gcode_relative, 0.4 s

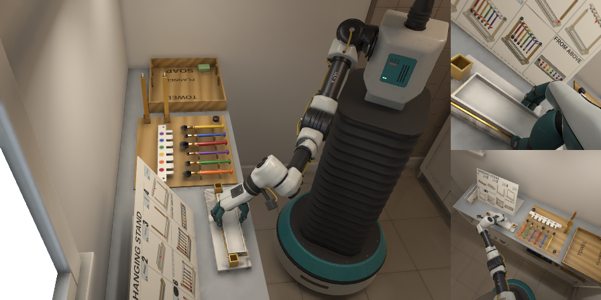R 658 -320 37, 0 0 -100, 57 -82 0, 50, tips 16 15 124, 24 80 125, 6 80 125, -10 43 56, -22 42 51. Base. Camera 1356 -66 1016, -68 -28 -68, -43 90 6

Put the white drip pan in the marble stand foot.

G91 G1 X0.0 Y0.0 Z0.0 A0.0 B0.0 C0.0 S64.9
M100 (thumb) -0.8 -14.9 0.1
M100 (index) 0.0 11.8 0.0
M100 (middle) 0.1 10.6 0.2
M100 (ring) 0.2 -1.3 4.2
M100 (little) -0.4 -1.0 3.0
